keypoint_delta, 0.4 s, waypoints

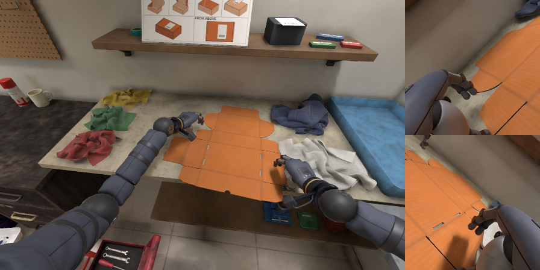R 284 543 358, -5 91 42, -11 -42 90, 61, tips 14 8 124, 24 84 125, 6 84 125, -10 40 66, -21 39 60. L -29 543 605, 23 91 35, -49 42 -76, 59, tips 17 -10 125, 24 -84 125, 7 -85 125, -10 -40 66, -22 -39 60. Base. Head 8 44. Camera 1394, 0 69 72, 100 0 0

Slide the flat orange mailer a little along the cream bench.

R476501503501502497500498505t503500501i500500500m500500500r500500501l500500500 L476502503498503497503498505t497505499i500500500m500500500r500500500l500500500 B500500500
